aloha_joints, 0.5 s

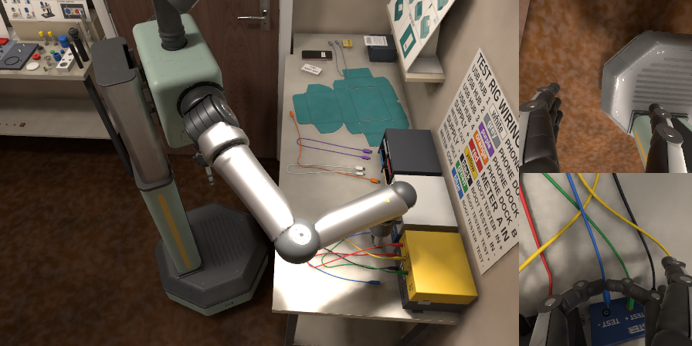R joints 31 72 -33 91 -80 -7 32, 477 -481 842, 13 17 -98, 38 90 20, 0, tips 0 -10 129, 23 85 141, 0 6 131, -23 86 141. L joints 29 41 -128 90 -3 -41 -150, 97 254 470, 0 0 -100, 0 -100 0, 126, tips 0 76 145, 23 -74 147, 0 -74 147, -23 -74 147. Torso joints 732. Base. Camera -42 -901 1891, 21 58 -79, 93 -36 -2
[0.511, 0.713, -2.233, 1.566, -0.051, -0.718, -2.623, 1.00, 0.000, 0.076, 0.145, 0.023, -0.074, 0.147, 0.000, -0.074, 0.147, -0.023, -0.074, 0.147, 0.540, 1.263, -0.574, 1.584, -1.402, -0.119, 0.553, 0.00, 0.000, -0.010, 0.129, 0.023, 0.085, 0.141, 0.000, 0.006, 0.131, -0.023, 0.086, 0.141, 0.732, 0.000, 0.000, 0.000]

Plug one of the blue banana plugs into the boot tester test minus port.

[0.512, 0.714, -2.233, 1.567, -0.051, -0.718, -2.623, 1.00, 0.000, 0.076, 0.145, 0.023, -0.074, 0.147, 0.000, -0.074, 0.147, -0.023, -0.074, 0.147, 0.590, 1.266, -0.619, 1.553, -1.403, -0.105, 0.535, 0.00, 0.000, -0.007, 0.127, 0.023, 0.085, 0.141, 0.000, 0.001, 0.128, -0.023, 0.086, 0.141, 0.732, 0.000, 0.000, 0.000]
